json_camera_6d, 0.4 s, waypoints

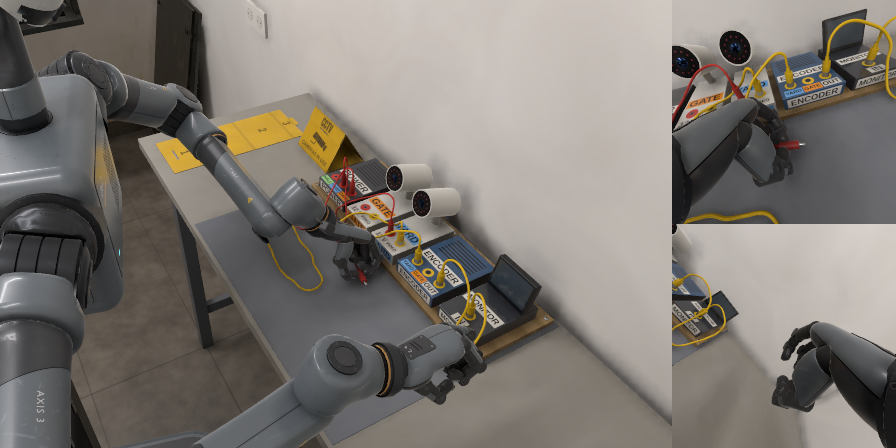R 171 209 860, 58 61 55, 68 -73 9, 13, tips 17 26 108, 26 66 109, 6 44 75, -13 40 67. L 52 107 1277, 16 94 31, -81 31 -49, 0, tips 17 -33 107, 25 -55 109, 6 -44 64, -13 -41 57. Base. Camera 927, 1 -76 -65
{"right": {"position": [0.171, 0.209, 0.860], "rotation": [-0.458, -0.318, 0.830, 0.677, -0.730, 0.094], "gripper": 0.013, "thumb": [0.017, 0.026, 0.108], "index": [0.026, 0.066, 0.109], "middle": [0.006, 0.044, 0.075], "ring": [-0.013, 0.040, 0.067]}, "left": {"position": [0.052, 0.107, 1.277], "rotation": [0.556, 0.172, -0.813, -0.815, 0.307, -0.492], "gripper": 0.000, "thumb": [0.017, -0.033, 0.107], "index": [0.025, -0.055, 0.109], "middle": [0.006, -0.044, 0.064], "ring": [-0.013, -0.041, 0.057]}, "base": [0.000, 0.000, 0.000]}

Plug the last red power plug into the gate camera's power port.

{"right": {"position": [0.171, 0.209, 0.860], "rotation": [-0.456, -0.314, 0.833, 0.676, -0.731, 0.094], "gripper": 0.013, "thumb": [0.017, 0.026, 0.108], "index": [0.026, 0.067, 0.109], "middle": [0.006, 0.043, 0.075], "ring": [-0.013, 0.040, 0.067]}, "left": {"position": [0.053, 0.060, 1.261], "rotation": [0.479, 0.307, -0.822, -0.861, 0.345, -0.373], "gripper": 0.000, "thumb": [0.019, -0.039, 0.105], "index": [0.024, -0.048, 0.105], "middle": [0.006, -0.045, 0.064], "ring": [-0.013, -0.043, 0.056]}, "base": [0.000, 0.000, 0.001]}
